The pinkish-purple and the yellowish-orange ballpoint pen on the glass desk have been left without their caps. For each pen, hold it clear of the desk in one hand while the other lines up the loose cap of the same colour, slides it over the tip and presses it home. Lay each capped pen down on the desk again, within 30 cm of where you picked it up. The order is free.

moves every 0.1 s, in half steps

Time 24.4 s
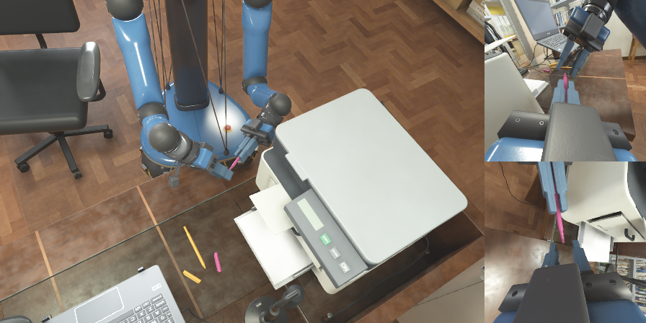C560 R504751379571570491560433457030e443765441 L514749396444509417426539554007e531793505

R473514410472492520500
R484518400460488529500
R492518393451482538500
R497518389446480544500
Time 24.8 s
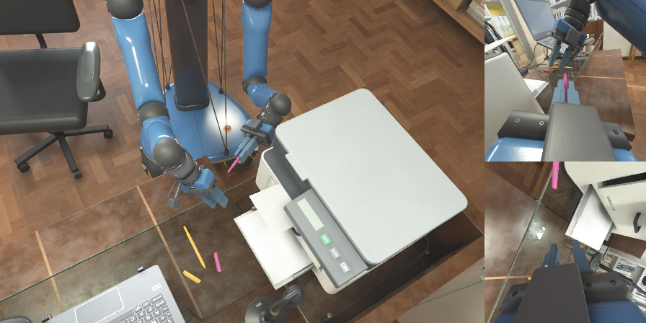C560 R501754357555580475579441485030e445756434 L514749396444509417426539554007e531793505

R497518387448478550500
R497520387452478554500
R496518393458478553500
R496516399464478551500
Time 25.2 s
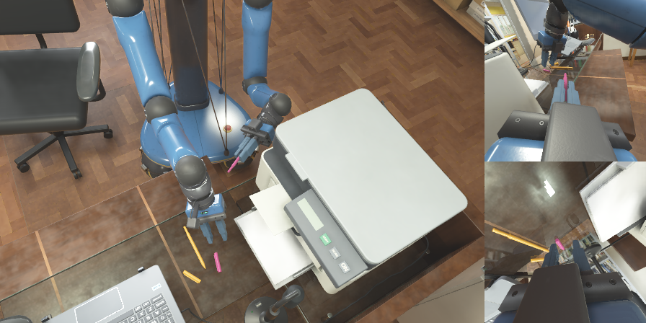C560 R500758334528584454596476515030e453742428 L514749396444509417426539554007e531793505

R499512416470482546500
R499510440479488532500
R501506466486492519500
R501504484
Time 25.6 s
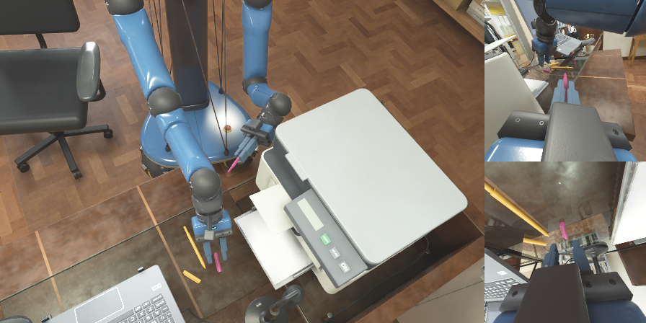C560 R500760323515582445597500526030e457728425 L514749396444509417426539554007e531793505

R500502494498500502500
hold
hold
hold
R500512498
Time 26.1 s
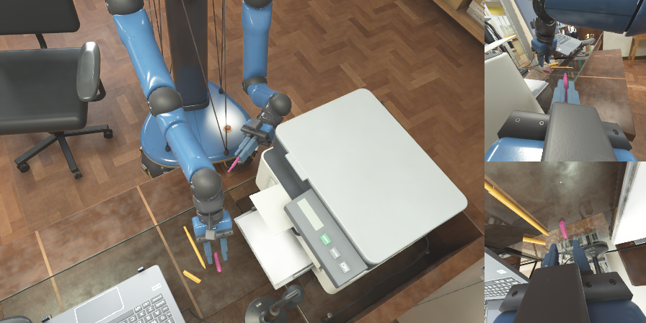C560 R500759323514582445597500525030e458727425 L514749396444509417426539554007e531793505

R502520498
R502528496
R502532496
R502532498
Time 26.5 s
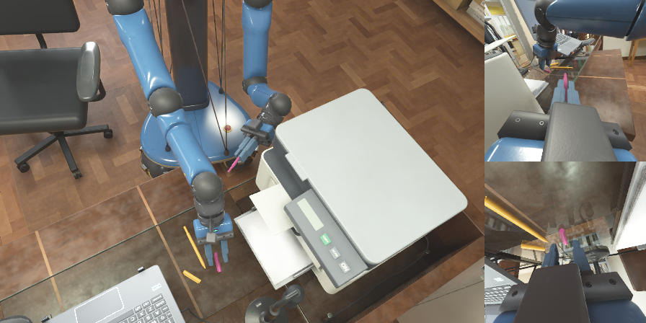C560 R501765323514582445597500525030e458729426 L514749396444509417426539554007e531793505

R500526498
R500518498
R498512498500500500470
hold
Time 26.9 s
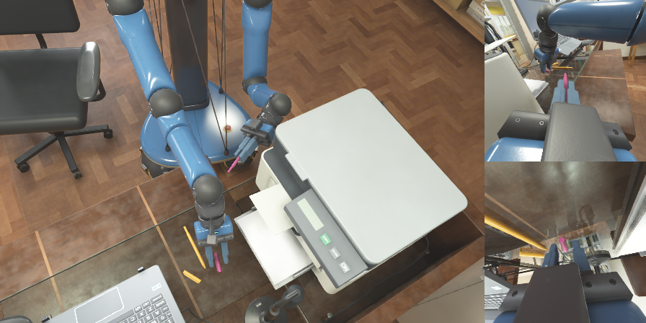C560 R501768323514582444597500525030e458730426 L514749396444509417426539554007e531793505

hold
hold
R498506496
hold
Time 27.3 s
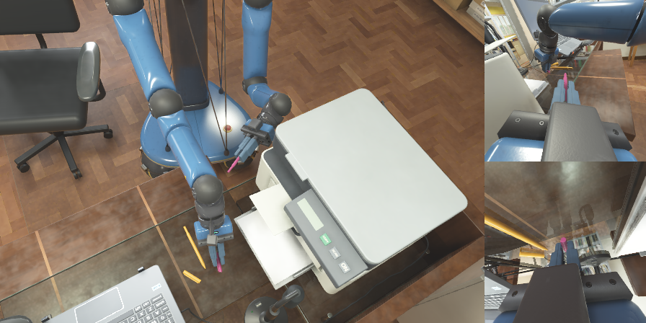C560 R501768323514582444597500525010e458730426 L514749396444508417426539554007e531793505

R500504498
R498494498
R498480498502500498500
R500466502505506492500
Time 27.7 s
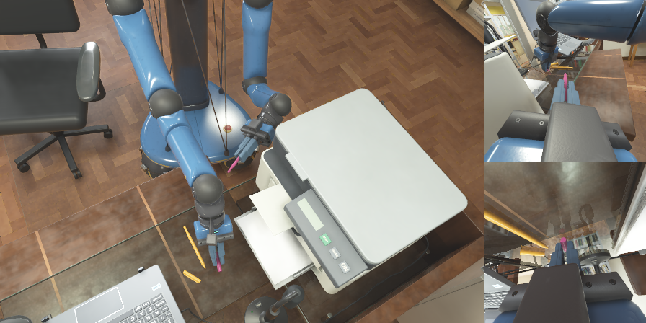C560 R501766323515582445597500525010e458730426 L514749395444509417426539554007e531793505

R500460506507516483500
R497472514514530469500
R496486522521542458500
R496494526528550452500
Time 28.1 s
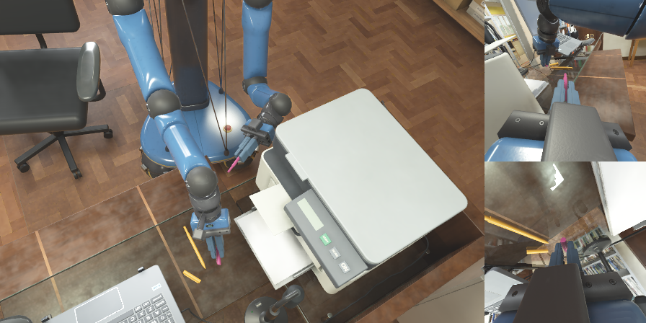C560 R501759326522584449597476502011e456732426 L514749396444509417426539554007e531793505

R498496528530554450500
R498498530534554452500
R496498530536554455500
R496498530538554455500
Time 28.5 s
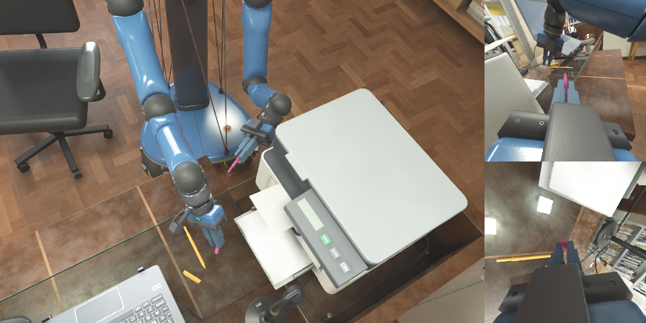C560 R500758334534585459574449456011e452737426 L514749396444509417426539554007e531793505

R496498530541554457500
R496498528543554459500
R498498528545554461500
R496498530547554464500
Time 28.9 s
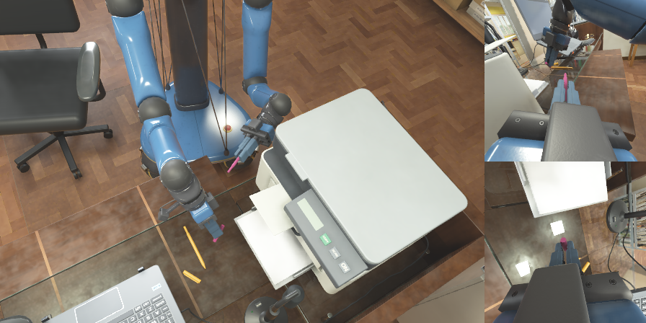C560 R500756341546584470530453417010e448741426 L514749396444509417426539554007e531793505

R496498530549552466500
R498498530553552468500
R496498528554552470500
R496498528556550472500
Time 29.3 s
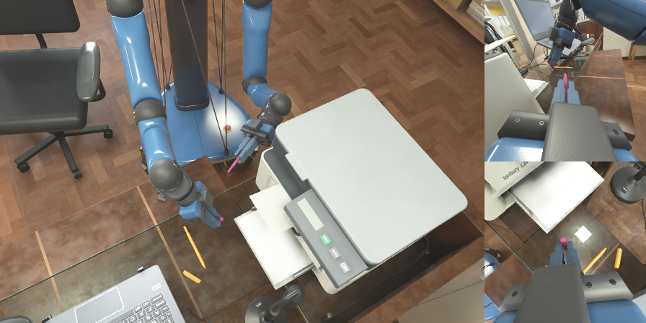C560 R499755348556581481484488402010e444744427 L514749396444509417426539554007e531793505

R498498530556550474500
R496498530558550476500
R496498530562548479500
R496498528564546483500
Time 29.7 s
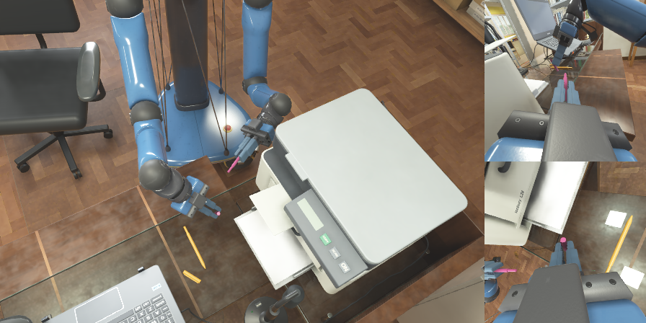C560 R499754355566575493451535420010e441747427 L514749396444509417426539554007e531793505

R496496528563546485500
R496496530565544485500
R498496530567542487500
R498498530569542491500
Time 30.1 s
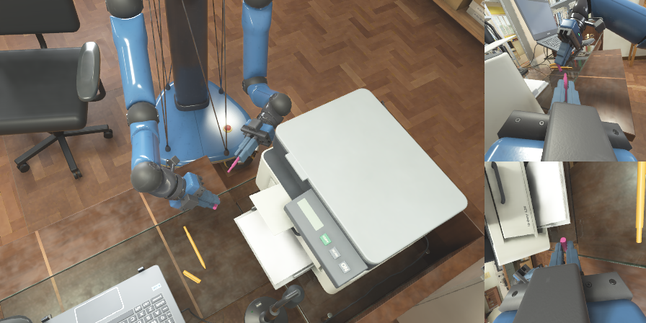C560 R498753362573568505437570467010e438749428 L514749396444509417426539554007e531793505

R496498528569540493500
R496498528571538495500
R496498528568534497500
R500498526556528498500
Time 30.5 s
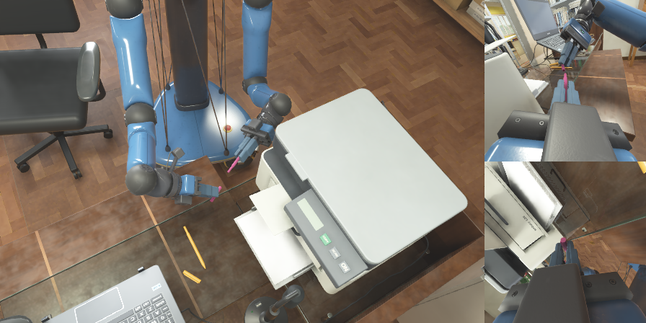C560 R497752369579559517438574525010e436752429 L514749396444509417426539554007e531793505

R502498524542520501500
R505498518524510500500
R505500510510504499500
hold
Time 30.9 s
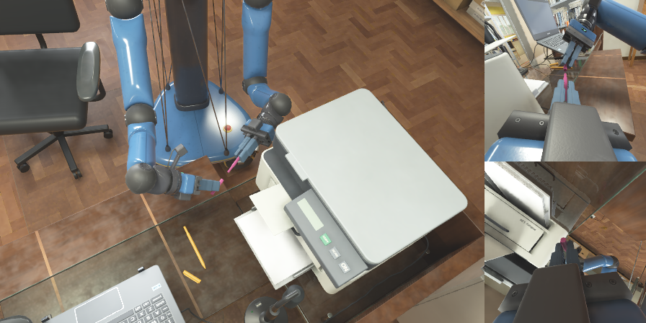C560 R498751373581555521442567546010e436754430 L514749396444509417426539554007e531793505

hold
hold
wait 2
R508498507482488497500
R517494513464478493500
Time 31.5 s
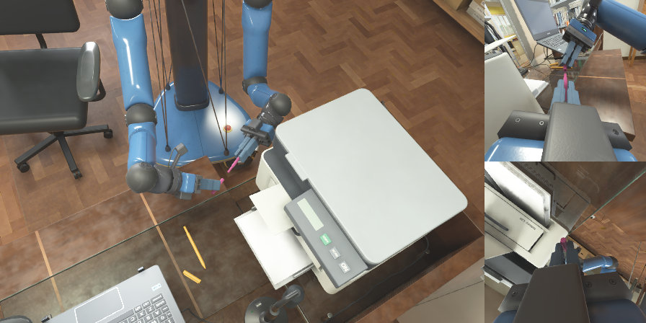C560 R499750374580556521441570540010e436755431 L514749396444509417426539554007e531793505

R519492514459472491500
R515492511457470489500
R511494509459472489500
R510496507467476491500
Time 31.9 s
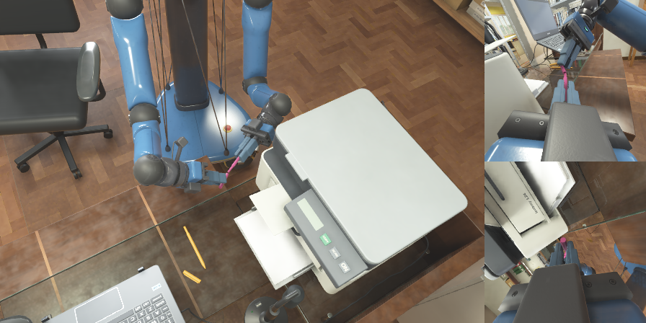C560 R503748377580556520442582503010e438756432 L514749396444509417426539554007e531793505

R506498504480486494500
R502502502
R498506502
R496508502
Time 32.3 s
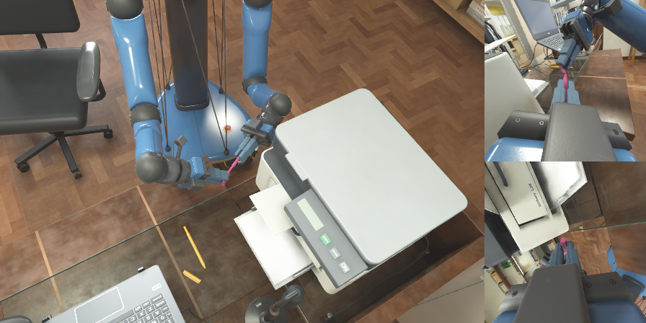C560 R504748379580556520444583492010e439757433 L514749396444509417426539554007e531793505

R496510502504502500500
R498510502510506503500
R496510502518510505500
R494510502525516508500
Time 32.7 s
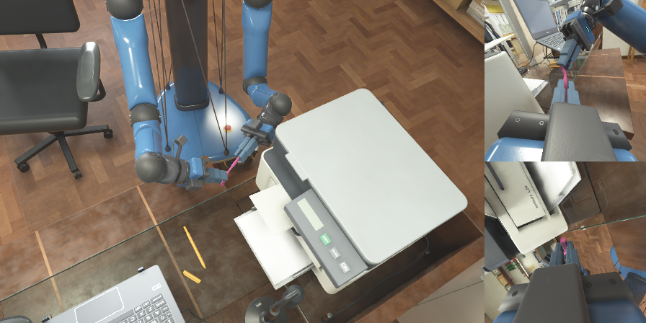C560 R503749379581556520443582500010e438758433 L514750396444510418426539555007e532793505

R496510502531520508500
R498510502535522509500
R498508502537524511500
R498508502535524511500
